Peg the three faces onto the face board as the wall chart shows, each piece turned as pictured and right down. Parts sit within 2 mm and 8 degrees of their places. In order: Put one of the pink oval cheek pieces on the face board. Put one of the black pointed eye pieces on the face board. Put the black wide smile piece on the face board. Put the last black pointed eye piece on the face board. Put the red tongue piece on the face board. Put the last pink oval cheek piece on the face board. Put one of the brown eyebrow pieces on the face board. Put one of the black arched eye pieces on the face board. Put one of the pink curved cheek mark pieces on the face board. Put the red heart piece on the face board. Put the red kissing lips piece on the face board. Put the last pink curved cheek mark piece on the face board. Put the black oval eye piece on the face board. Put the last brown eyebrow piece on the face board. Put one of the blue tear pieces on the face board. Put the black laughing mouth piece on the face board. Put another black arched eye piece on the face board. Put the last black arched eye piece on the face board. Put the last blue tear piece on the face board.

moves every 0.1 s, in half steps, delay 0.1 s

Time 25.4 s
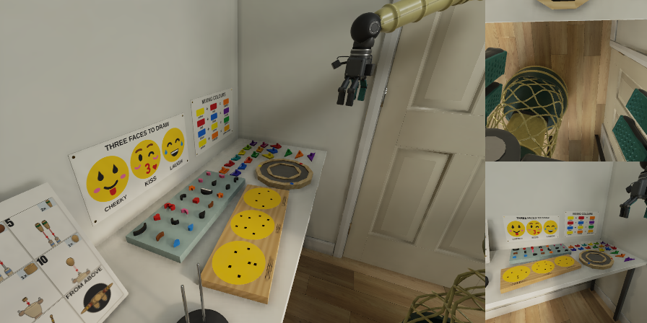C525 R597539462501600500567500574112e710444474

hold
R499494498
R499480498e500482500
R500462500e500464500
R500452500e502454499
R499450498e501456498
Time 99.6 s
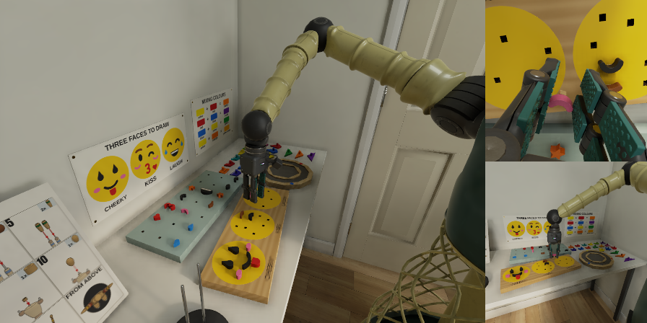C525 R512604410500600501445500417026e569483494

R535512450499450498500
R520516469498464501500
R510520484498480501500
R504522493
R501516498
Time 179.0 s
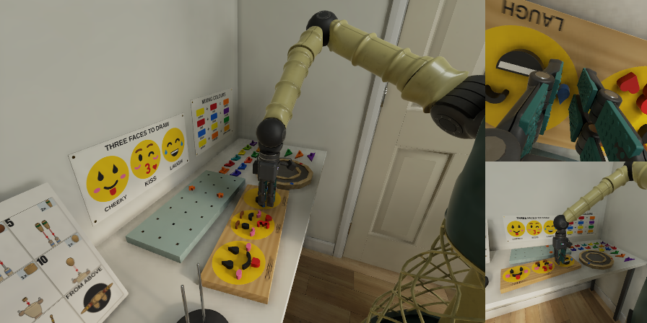C525 R520607415500600499471499404022e575478496

R520424504e552482528
R534412508500500500529
R550410514
R561416515502500499540e585496545
R563430514501500498533
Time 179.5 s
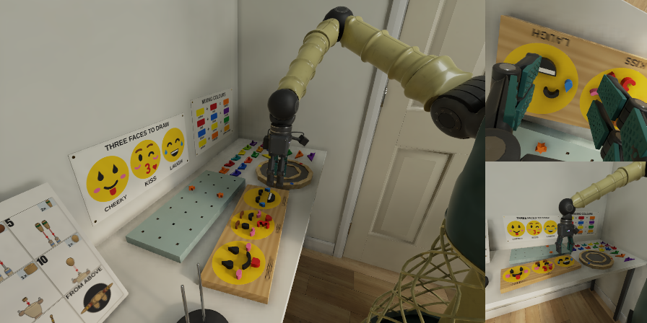C525 R529587418499600499471499404065e590475504

R563444514501500498500
R563454516501500498520e571524539
R552466513e553542538
R536480508e532578543
R527488506e518612545
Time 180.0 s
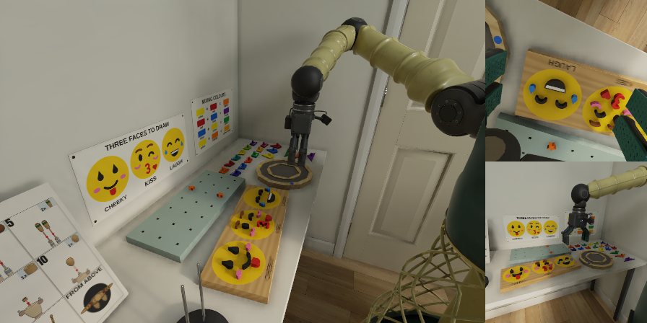C525 R545574421499600499471499404112e611487518

R525490507e514616540
R516492505e506566519
R506498500502500499500e499518502
R501500496
hold
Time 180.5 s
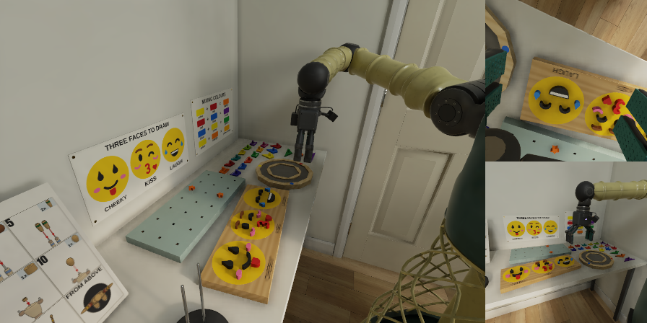C525 R548572423500600499471499404112e613503524

hold
hold
R500500500
hold
hold
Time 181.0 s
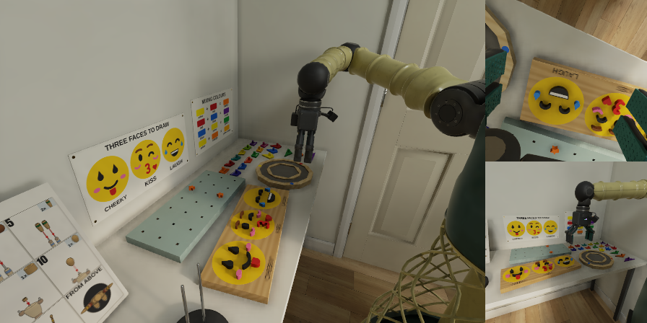C525 R548572423500600500471500404112e613503523

R500500500
hold
hold
hold
hold
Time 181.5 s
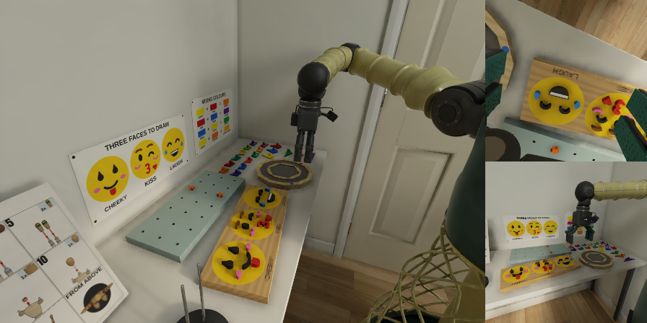C525 R548572423500600500471500404112e613503524

hold
hold
hold
hold
hold
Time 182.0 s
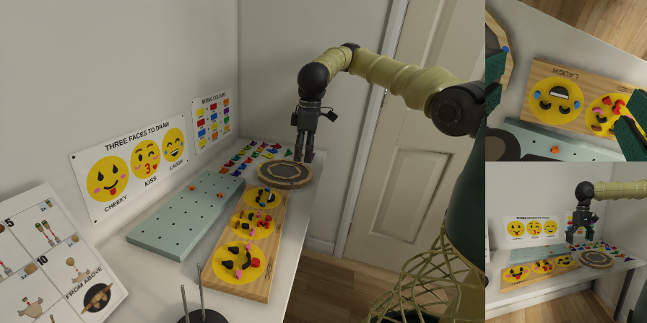C525 R548572423500600500471500404112e613503524

done
